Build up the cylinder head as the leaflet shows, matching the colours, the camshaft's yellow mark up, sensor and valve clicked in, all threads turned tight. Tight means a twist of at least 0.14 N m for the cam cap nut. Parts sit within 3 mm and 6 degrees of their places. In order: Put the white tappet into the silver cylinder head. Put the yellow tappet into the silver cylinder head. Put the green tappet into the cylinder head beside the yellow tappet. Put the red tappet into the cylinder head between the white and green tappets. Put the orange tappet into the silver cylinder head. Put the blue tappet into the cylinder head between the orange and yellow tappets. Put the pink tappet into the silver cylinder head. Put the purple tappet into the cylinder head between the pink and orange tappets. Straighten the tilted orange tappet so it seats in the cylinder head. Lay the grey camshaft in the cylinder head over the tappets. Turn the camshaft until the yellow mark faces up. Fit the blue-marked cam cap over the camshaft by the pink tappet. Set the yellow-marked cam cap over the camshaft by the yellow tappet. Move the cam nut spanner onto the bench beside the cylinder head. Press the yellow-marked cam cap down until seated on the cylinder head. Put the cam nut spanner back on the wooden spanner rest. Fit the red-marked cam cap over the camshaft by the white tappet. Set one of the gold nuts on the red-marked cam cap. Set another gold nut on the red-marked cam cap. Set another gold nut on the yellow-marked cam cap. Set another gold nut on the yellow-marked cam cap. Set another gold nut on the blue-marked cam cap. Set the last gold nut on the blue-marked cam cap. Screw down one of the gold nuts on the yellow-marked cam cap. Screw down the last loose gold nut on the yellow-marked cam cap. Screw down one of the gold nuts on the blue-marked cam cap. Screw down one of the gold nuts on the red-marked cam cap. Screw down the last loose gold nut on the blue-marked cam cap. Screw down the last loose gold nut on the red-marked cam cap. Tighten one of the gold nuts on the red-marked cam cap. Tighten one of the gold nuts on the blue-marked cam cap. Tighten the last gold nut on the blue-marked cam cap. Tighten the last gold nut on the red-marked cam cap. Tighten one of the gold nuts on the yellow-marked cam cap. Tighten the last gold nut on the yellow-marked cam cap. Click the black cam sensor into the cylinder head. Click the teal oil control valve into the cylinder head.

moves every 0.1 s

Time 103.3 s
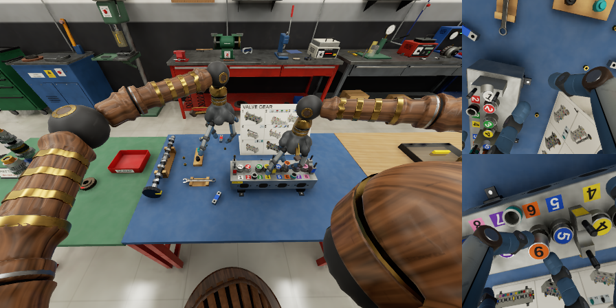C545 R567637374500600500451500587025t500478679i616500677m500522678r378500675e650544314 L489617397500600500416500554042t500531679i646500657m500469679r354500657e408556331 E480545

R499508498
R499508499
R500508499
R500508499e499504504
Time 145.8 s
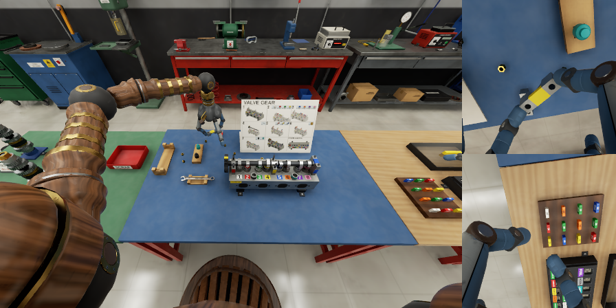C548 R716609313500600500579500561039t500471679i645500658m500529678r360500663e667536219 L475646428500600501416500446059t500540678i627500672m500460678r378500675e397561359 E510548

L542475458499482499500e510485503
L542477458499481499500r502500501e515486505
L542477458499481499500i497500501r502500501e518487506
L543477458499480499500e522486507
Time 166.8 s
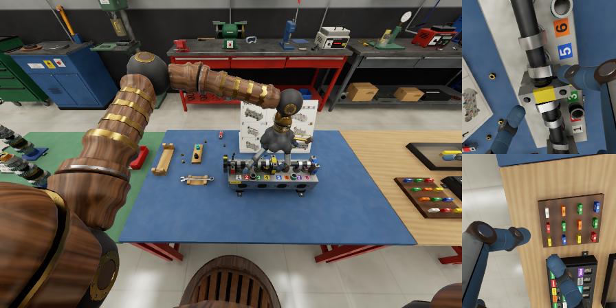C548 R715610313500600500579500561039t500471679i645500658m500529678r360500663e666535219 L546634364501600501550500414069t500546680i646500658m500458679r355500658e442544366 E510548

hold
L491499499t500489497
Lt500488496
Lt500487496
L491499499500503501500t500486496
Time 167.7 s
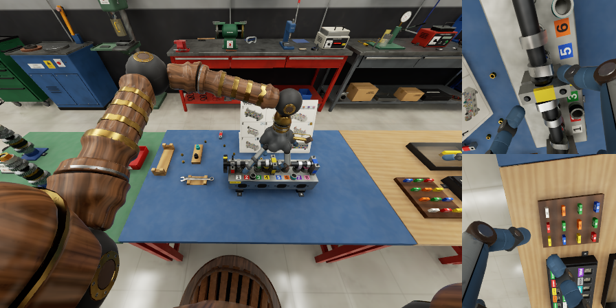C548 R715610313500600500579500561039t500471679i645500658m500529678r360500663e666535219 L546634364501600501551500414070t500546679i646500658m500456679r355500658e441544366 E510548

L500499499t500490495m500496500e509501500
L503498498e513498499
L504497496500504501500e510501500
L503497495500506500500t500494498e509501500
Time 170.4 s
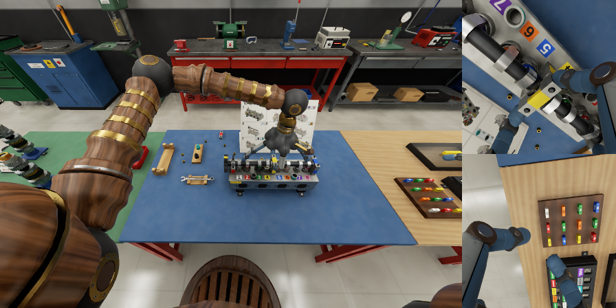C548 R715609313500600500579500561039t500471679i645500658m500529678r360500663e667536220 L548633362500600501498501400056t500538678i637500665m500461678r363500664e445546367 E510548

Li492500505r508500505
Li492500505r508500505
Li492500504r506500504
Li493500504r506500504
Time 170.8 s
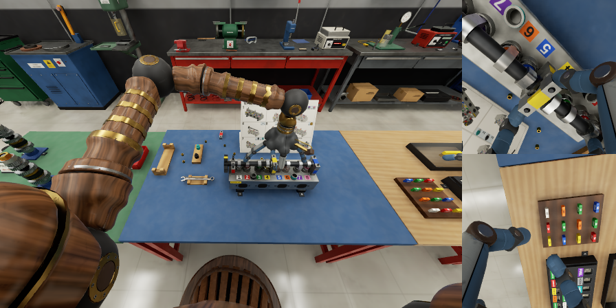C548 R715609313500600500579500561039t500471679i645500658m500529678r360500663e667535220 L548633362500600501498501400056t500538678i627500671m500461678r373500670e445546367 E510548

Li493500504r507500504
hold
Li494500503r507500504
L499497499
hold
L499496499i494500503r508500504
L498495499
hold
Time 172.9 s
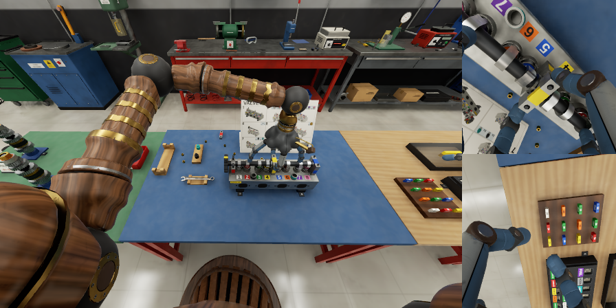C548 R715609313500600500579500561039t500471679i645500658m500529678r360500663e667536220 L549631362500600501498501400059t500537686i610500677m500459685r391500678e445545367 E510548

L498499500
L498498500
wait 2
Lt500488497i492500501r506500501
Lt500488498i480500506m500511498r519500505
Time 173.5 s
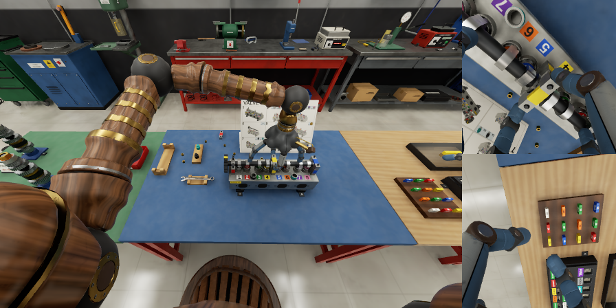C548 R715609313500600500579500561039t500471679i645500658m500529678r360500663e667536220 L548631362500600501498501400059t500537687i606500678m500458685r394500679e444545367 E510548

Lt500488499i480500505m500510499r519500505
Li482500503r516500503
Li489500501m500510499r510500501
L499500501i492500500r507500500
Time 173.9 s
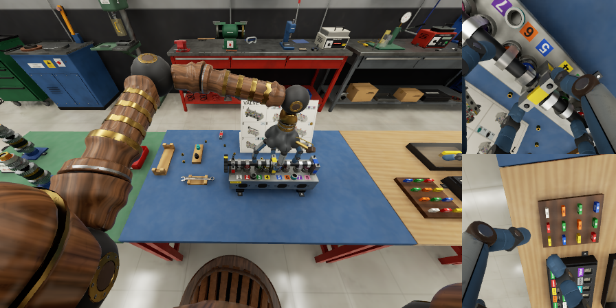C548 R715609313500600500579500561039t500471679i645500658m500529678r360500663e667536220 L548630362500600501498501400059t500536689i585500682m500458687r414500683e444545367 E510548

Li492500499m500510499r507500499
hold
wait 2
Lt500491498i495500499m500507499r505500499
L498500501t500497499i499500500m500502499r501500500
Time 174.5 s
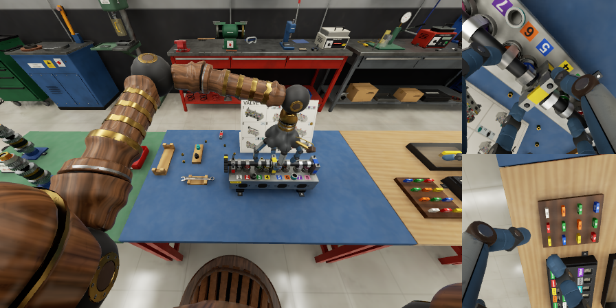C548 R715609313500600500579500561039t500471679i645500658m500529678r360500663e667536220 L549630362500600501498501400059t500537689i576500681m500458688r422500681e445544367 E510548

Lt500501500i501500500m500499500r499500500
L499499500m500498500
Lt500501499
L499497499t500501499m500497499
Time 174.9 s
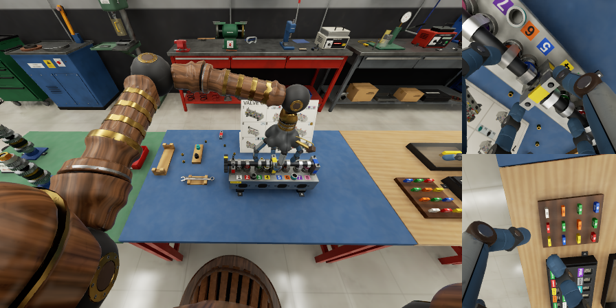C548 R715609313500600500579500561039t500471679i645500658m500529678r360500663e667536220 L548630362500600501498501400064t500540689i578500681m500456688r420500682e445544366 E510548

L498494499t500498496i517500499m500502497r481500499e503495499
L498491499t500495492i535500496m500506494r460500492
L499488499t500495489i549500488m500504494r457500489
L499486499t500500489i539500487m500498495r460500483
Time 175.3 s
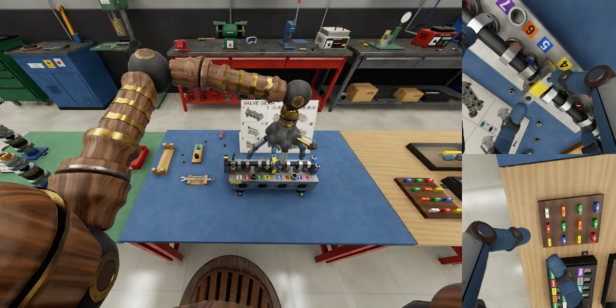C548 R715610313500600500579500561039t500471679i645500658m500529678r360500663e667536220 L548626362500600501498501400054t500535679i619500675m500462682r380500674e444542366 E510548

L499486499t500508497i528500486m500491497r478500488
L499488499t500513501i516500489m500487498r482500488
L499493499t500515503i513500490m500485499r488500491
Lt500516502i509500493m500483500r493500495
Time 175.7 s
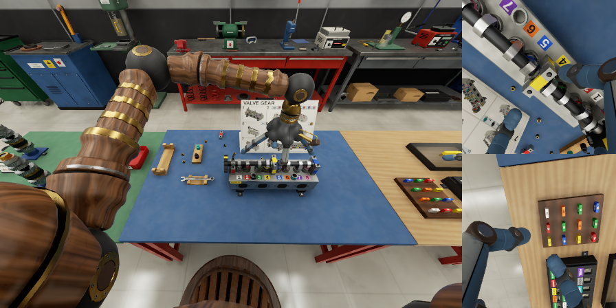C548 R715610313500600500579500561039t500471679i645500658m500529678r360500663e667536220 L548622362500600501498501400083t500550678i642500661m500447679r357500660e444540365 E510548

Lt500512501m500488500r496500497
Li502500498m500495500
hold
L497499499t500503500i502500498m500499500
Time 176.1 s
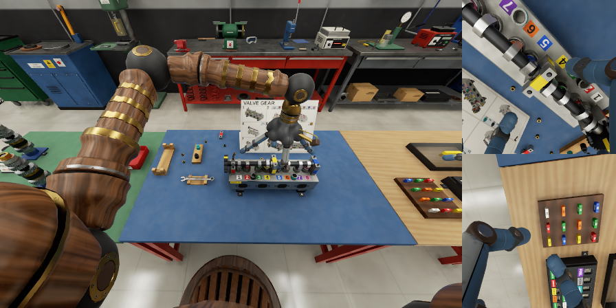C548 R715610313500600500579500561039t500471679i645500658m500529678r360500663e667536220 L548622362500600501498501400101t500560679i643500660m500439679r354500658e444540365 E510548

L492499499
L484499500i504500496e489497499
L474500500e479497499
L463501499e469498498
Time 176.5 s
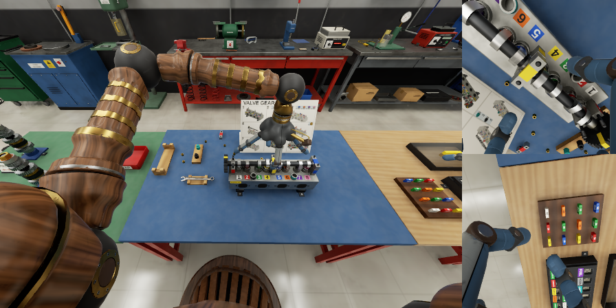C548 R715610313500600500579500561039t500471679i645500658m500529678r360500663e667536220 L540622362500600501498501400104t500562679i643500660m500438679r354500658e438539365 E510548

L452502497e458499496
L445503497499500499500e448502493
L448503497499500493500e436509489
L454504497498500487500e427518484
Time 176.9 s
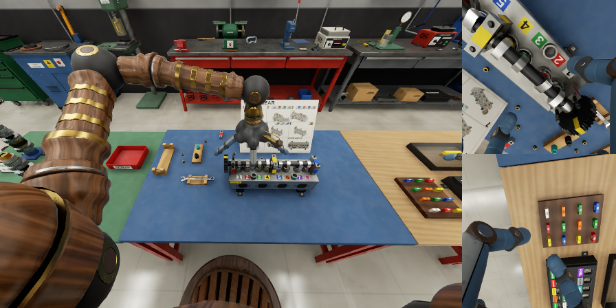C548 R715609313500600500579500561039t500471679i645500658m500529678r360500663e667536220 L519623361508600501498501400104t500562679i643500660m500438679r354500658e413539362 E510548

L457503498497499484500
L459503500497499483500
L462503500498499481500
L464503501498500480500e431547458
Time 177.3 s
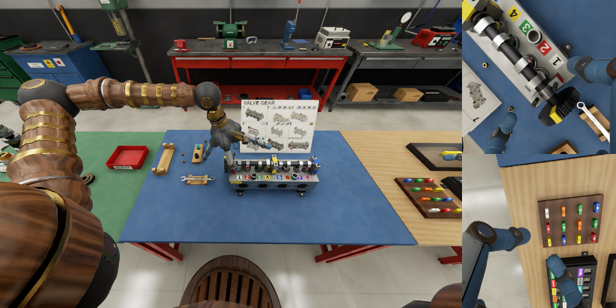C548 R716609313500600500579500561039t500471679i645500658m500529678r360500663e667536220 L503625362535594498499498400104t500562679i643500660m500438679r354500658e379554349 E510548

L464503501497500481500e437548453
L462503503497499482500e445548448
L464502505498499486500
L473501504499500492500
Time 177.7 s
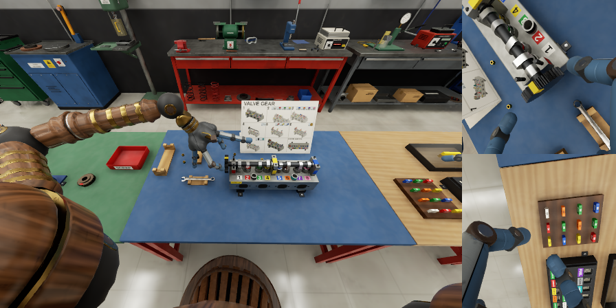C548 R716610313500600500579500561039t500471679i645500658m500529678r360500663e668536220 L489626364556582495499495400104t500562679i643500660m500438679r354500658e355574327 E510548

L483501503
hold
L498500500
L499500499500500500500
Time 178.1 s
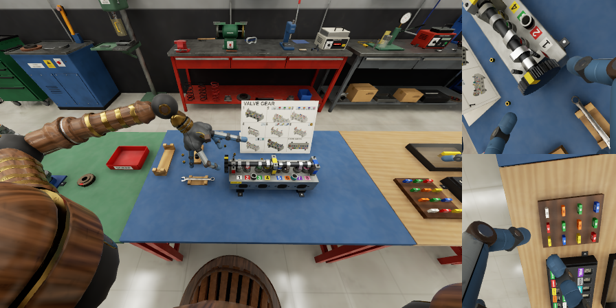C548 R716611313500600500579500561039t500471679i645500658m500529678r360500663e668536220 L486627364557582495498495400104t500562679i643500660m500438679r354500658e352577323 E510548

hold
Re500505504 L499500499
L501504499
L505508499
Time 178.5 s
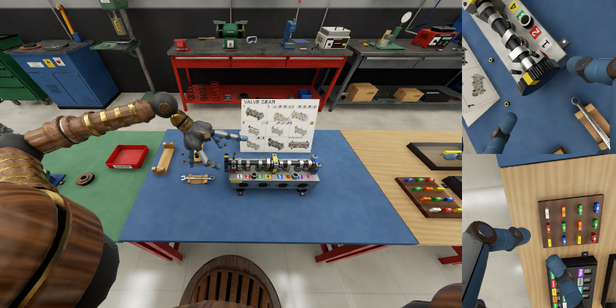C548 R716608313500600500579500561039t500471679i645500658m500529678r360500663e668536220 L487626364557582495498495400104t500562679i643500660m500438679r354500658e352577323 E510548

L509512498
L510517498
L511519498
L510517498
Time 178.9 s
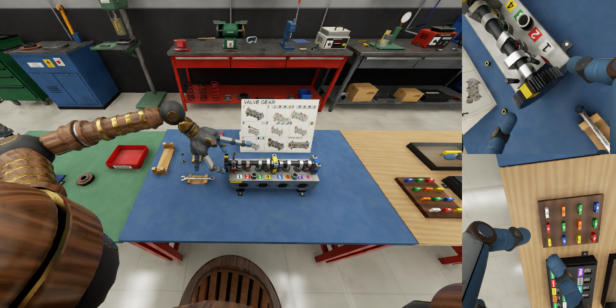C548 R716608313500600500579500561039t500471679i645500658m500529678r360500663e668535220 L492634364557582494498495400104t500562679i643500660m500438679r354500658e355581326 E510548

L508513497500499500500e505505506
L504508498e503501504
L501504499
hold
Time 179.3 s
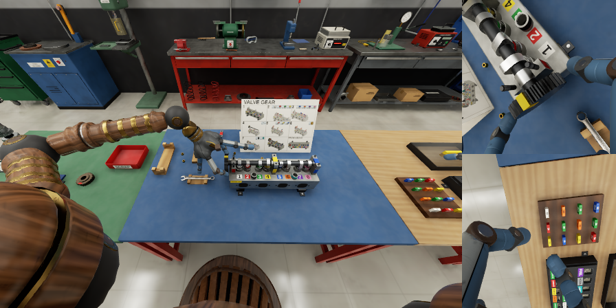C548 R716608313500600500579500561039t500471679i645500658m500529678r360500663e667535220 L494637363557582495499495400104t500562679i643500660m500438679r354500658e357582328 E510548

hold
L499499499t500499500i503500497m500502500
L500499499500501499500t500495500m500506500
hold
Lt500495500m500506500
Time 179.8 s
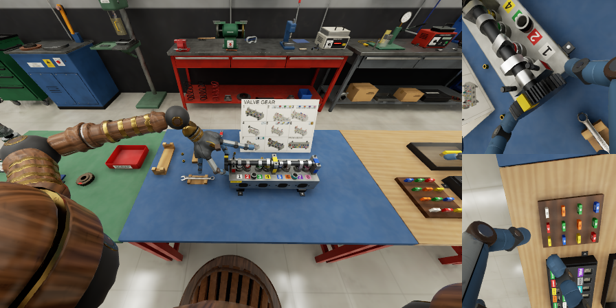C548 R716608313500600500579500561039t500471679i645500658m500529678r360500663e667535220 L494637363558581494498494400095t500558679i642500661m500443679r354500658e357583328 E510548

Lt500495500m500506500
Lt500495500m500506500
Lt500495500m500506500
Lt500495500m500506500
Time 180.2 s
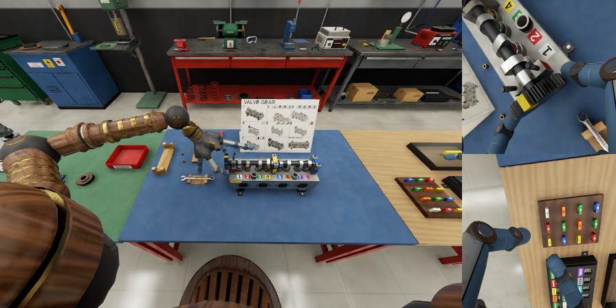C548 R716608313500600500579500561039t500471679i645500658m500529678r360500663e668535220 L494637363558581494498495400083t500551679i642500661m500449679r354500658e357583328 E510548

Lt500495500m500501500
L499500499t500495500
Lt500494498i503500497m500511497
Lt500481493i500500499m500532488r503500503
Lt500469486i497500503m500548476r507500506
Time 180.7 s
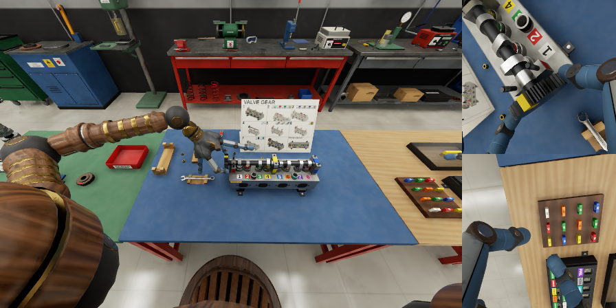C548 R716608313500600500579500561039t500471679i645500658m500529678r360500663e667535220 L494637363558581494498494400077t500548679i640500663m500451679r356500659e357583328 E510548

Lt500466483i494500505m500551472r509500508
L500499499497500500500t500465483i494500505m500551472r508500506
L500499500493500500500i493500505r508500506
L501499501492500500500i494500504r507500505
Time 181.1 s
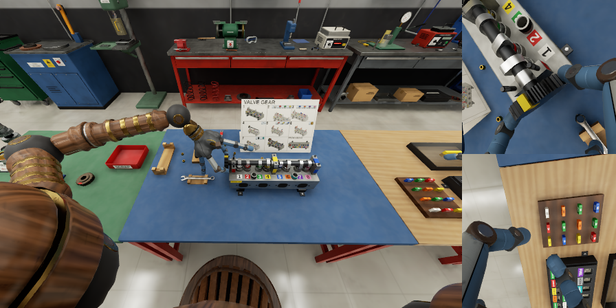C548 R716608313500600500579500561039t500471679i645500658m500529678r360500663e668535220 L495637364557581489498488401075t500547678i632500669m501452678r369500670e358584329 E510548

L501499500491500500500i496500503
L501499500491500500500i495500503m498550473
L501499501490500500500
L501499500489500500500i498500501m496548476r498500499
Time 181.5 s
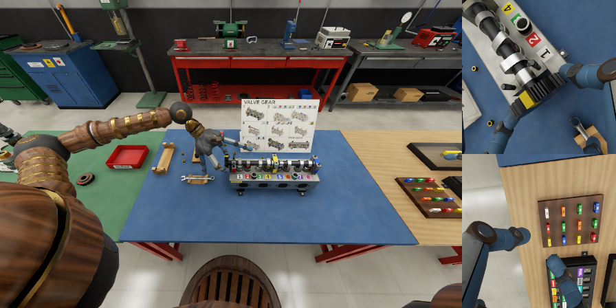C548 R716608313500600500579500561039t500471679i645500658m500529678r360500663e668535220 L495637364557580481499477403075t500549679i627500672m504454676r373500672e361585331 E510548

L501498499489500499500i497500501m495547477
Li497500502m494545478e507502507
Lt500463482i496500502
Li496500502m493545478
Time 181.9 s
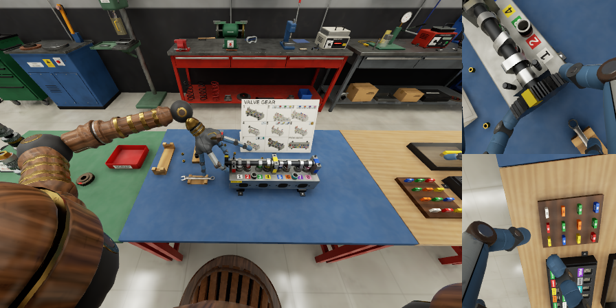C548 R716608313500600500579500561039t500471679i645500658m500529678r360500663e668535220 L495637364557579477499473404075t500549679i623500674m504454676r371500671e362585332 E510548

hold
Li497500501
L501500498499501500500
L501500497503501500500i497500501
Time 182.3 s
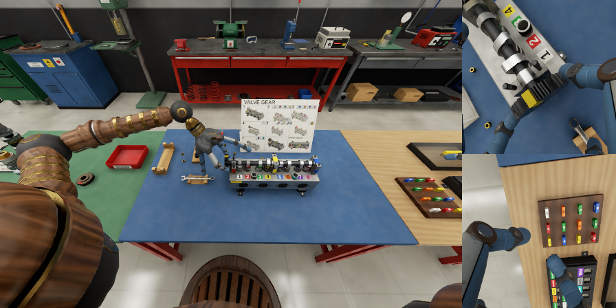C548 R716608313500600500579500561039t500471679i645500658m500529678r360500663e668535220 L495637364557579479498476403075t500549679i619500676m502454677r371500671e361585332 E510548

L500500497505500500500i496500501
L499500497506500499500e496497496
L498500497507500499500
L498501498508499500500m497548476
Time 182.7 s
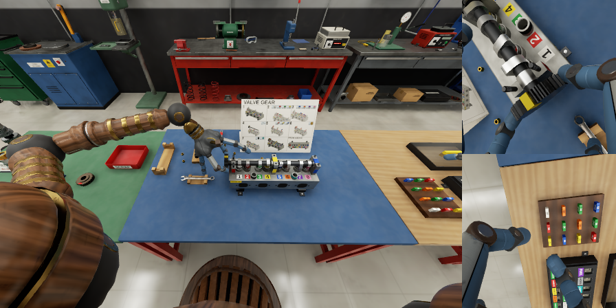C548 R716609313500600500579500561039t500471679i645500658m500529678r360500663e667536220 L495637364558581488498487401075t500547678i615500677m500452678r371500671e359584330 E510548

L498501498508499500500
L498500498509500500500
L498501498509500500500m498550474
L498501498509500500500m500551473
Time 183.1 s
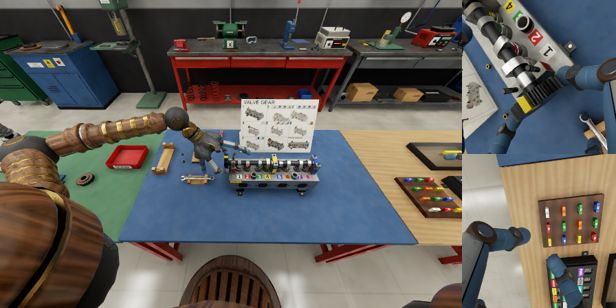C548 R716609313500600500579500561039t500471679i645500658m500529678r360500663e667536220 L495636363558581498498499400075t500545677i615500677m497450680r371500671e356583327 E510548

L498501499510499500500e495496495
L497502500510499500500t500469486m503553471
L497502501508499500500m505555470
hold
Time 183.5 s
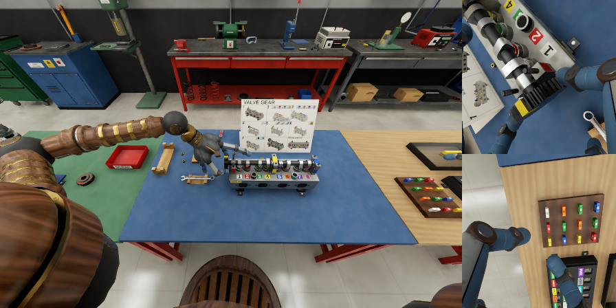C548 R716609313500600500579500561039t500471679i645500658m500529678r360500663e667536221 L495637363559581504498507400075t500543676i615500677m495449681r371500671e355582326 E510548

hold
Lt500471487m507555469
L497501501504499501500t500478491m504544479
L496500502500499501500t500492498m502516496
L496500503496500501500t500501500m499500500
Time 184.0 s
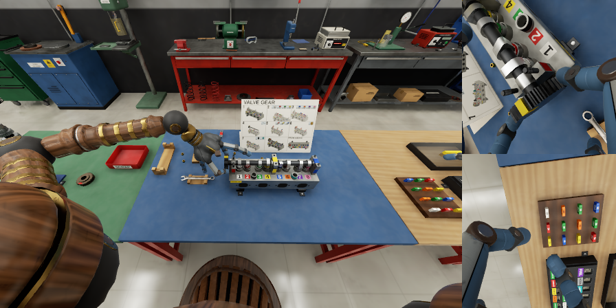C548 R716609313500600500579500561039t500471679i645500658m500529678r360500663e667536221 L495637363558581502498504400076t500544676i615500677m496448681r371500671e355582326 E510548

L496499502497500500500t500501500m499499500
Lt500500499m498497500
L496498500t500500499m499497500
L495496500t500504500i507500497m501493499r496500497
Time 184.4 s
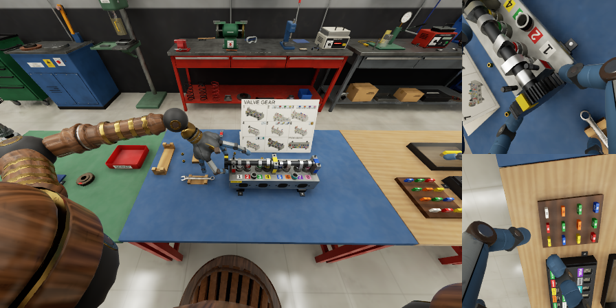C548 R716608313500600500579500561039t500471679i645500658m500529678r360500663e668535220 L494636363558581500498501400083t500549677i615500677m495446681r371500671e355582326 E510548

L493492499t500510501i519500490m503494499r491500494
L491487499t500512502i518500490m504496499r487500490
L487482499t500506502i516500490m503499499r491500493e494486494
L485479499t500500501i513500490m502501499r495500496e492484492
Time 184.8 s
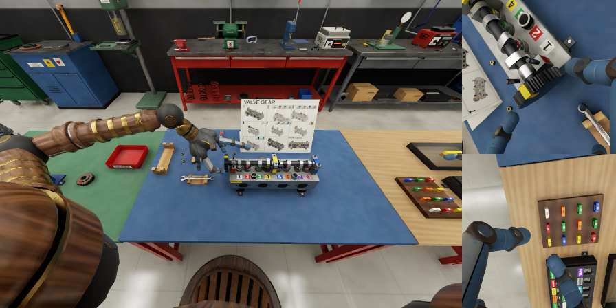C548 R716608313500600500579500561039t500471679i645500658m500529678r360500663e668535220 L490631363558581500498502400099t500560678i634500667m499441680r360500663e353578323 E510548

L490480499i511500492r495500496e496487496
L498483499500499501500t500499500i508500494r495500496e501490503
L511484500499498504500e514482520
L523483500497496507500i501500499e526469535
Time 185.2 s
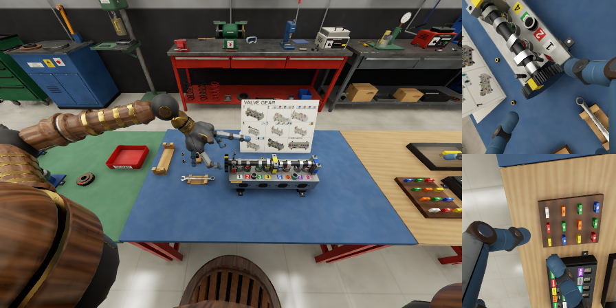C548 R716608313500600500579500561039t500471679i645500658m500529678r360500663e668536221 L490623363556583501500501400096t500558679i646500658m499442679r355500659e354572325 E510548

L535486500496494511500e542459548
L542489500496493514500e555452553
L544493500497492515500i502500498e566453551
L542496500497490515500e571458544
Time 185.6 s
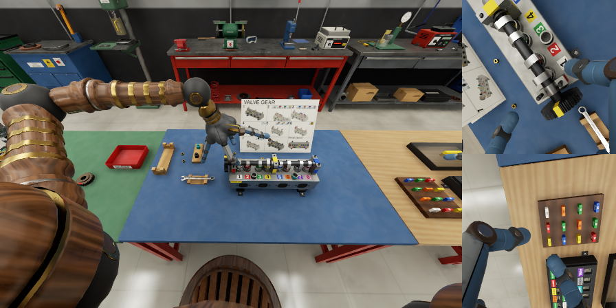C548 R716609313500600500579500561039t500471679i645500658m500529678r360500663e667535220 L507619364538592500511496401096t500558679i644500660m499442679r354500658e376552346 E510548

L541498500497490515500e576465538
L541500500498491515500e578471532
L542502501499491515500e580477526
L543503503499491514500e579493522
